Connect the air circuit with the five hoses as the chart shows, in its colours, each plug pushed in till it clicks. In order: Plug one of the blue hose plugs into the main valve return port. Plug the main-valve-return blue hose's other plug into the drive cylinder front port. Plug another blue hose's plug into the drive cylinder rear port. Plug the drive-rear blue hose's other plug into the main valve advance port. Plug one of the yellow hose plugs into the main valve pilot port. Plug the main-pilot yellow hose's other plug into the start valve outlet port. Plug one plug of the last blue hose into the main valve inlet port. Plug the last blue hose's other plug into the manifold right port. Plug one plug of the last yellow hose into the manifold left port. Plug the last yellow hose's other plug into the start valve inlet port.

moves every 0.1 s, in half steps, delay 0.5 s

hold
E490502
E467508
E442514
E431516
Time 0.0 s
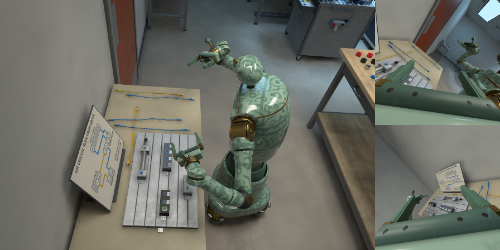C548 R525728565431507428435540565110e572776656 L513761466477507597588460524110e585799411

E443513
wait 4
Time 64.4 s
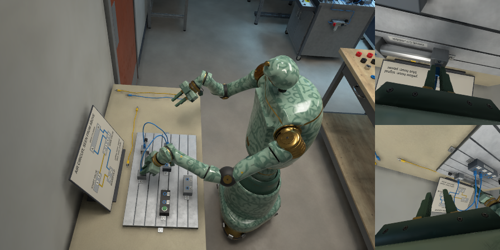C548 R498777542427562470555527421028e577794593 L462812449440580502497500400011e563776426

L502494502500500500517
hold
hold
L502500498
R500500500504496500500 L508490496
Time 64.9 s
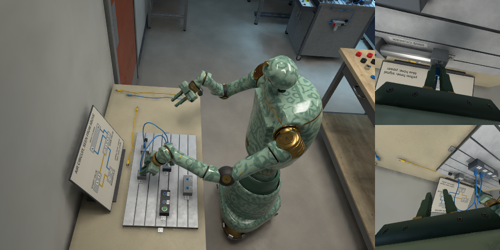C548 R497777542427562470555527421028e576794593 L462812449441581502497500400011e563776427

R500500500512492501500 L518470499
R500500498520484503500 L534450504496506502500
R498500498530476504500 L548438507490516501500
R498502498538468504500 L559440517480530501500e516500463
R496500498544464502500 L567452528468546500500
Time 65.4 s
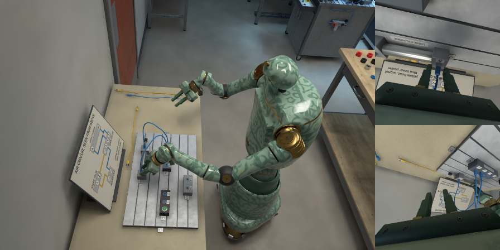C548 R498777542427562470555527421028e576794593 L462811450442581502497500400028e563776426

R496500498546460502500 L572462534460558502500
R496502498546458502500e474470507 L572466536458562502500
R496502500544456502500 L570468536458562502500
R496500498544454500500 L570466536458562502500
R496500498542454500500 L572466536458562502500
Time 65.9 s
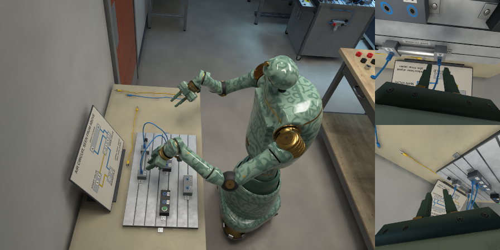C548 R497778541431567472569547444028e571788596 L474797452440580502481489402028e568777418

R496500498540454500500 L572466536458562502500
R496500498540452500500e480478493 L570466538458562504500
R496500498538452500500 L570468538458560504500
R496502496538452498500 L572468538458560504500
R496500496536450498500 L570466536458562506500
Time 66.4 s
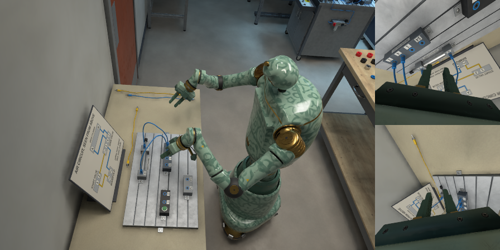C548 R495778540440577477579561499028e565779598 L493788462440580505435455438028e570775410

R498500498532454498500 L566468534458560504500
R498500498526460497500 L562470531462554504500
R498498498518470499500 L551476527470544504500
R500498500512480499500 L535484518480530503500
R500500500506490498500 L521490511488516501500e490488507
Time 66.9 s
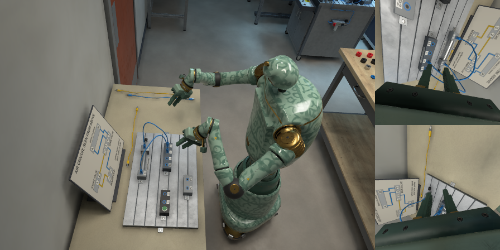C548 R494779539450585483566551555028e559772596 L512779472439579507421439502028e567768408

L510494505494506500500e494496506
L502498502
hold
hold
hold
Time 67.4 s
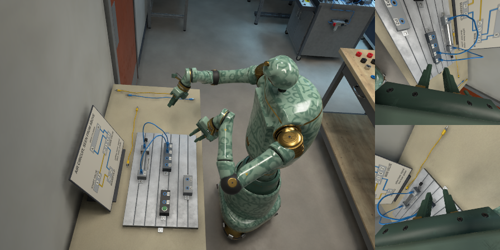C548 R494779539456589485547537580028e557769595 L525773479439579509434443548028e563761409

hold
L502500500
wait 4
B502498500
B506496500
B509493501
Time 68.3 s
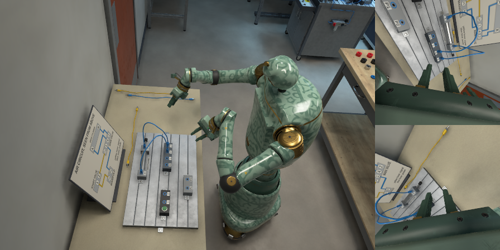C548 R493779539456589485547537580028e557769595 L526773479440579509434444550028e563761409

B512491501
B514489501
B517487501
B519485501
L500500500 B521484501
B522483501
B523482501
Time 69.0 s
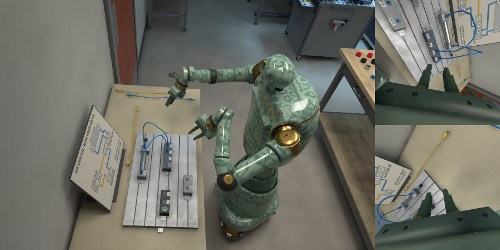C548 R489779542456589485547537581028e551769598 L521773482439579509434444550028e558761413

B524481501
B525481501
B525481502
B525481502
B524482501
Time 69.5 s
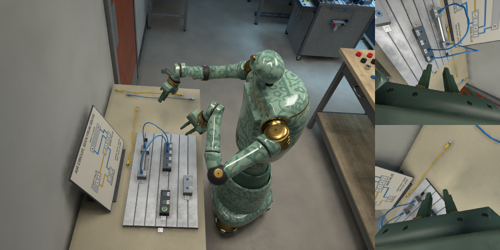C548 R477779549456589485546537581028e539769606 L510773489439579508434444550028e546761420

B523483501
B521484501
B519485501
B517487501
B514489501
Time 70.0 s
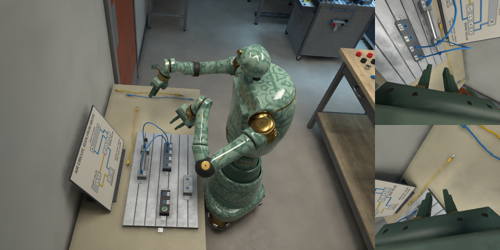C548 R463779557456589485546537581028e524769615 L496773498439579508433444549028e533761429

B512491501
B509493501
B506495500
hold
hold
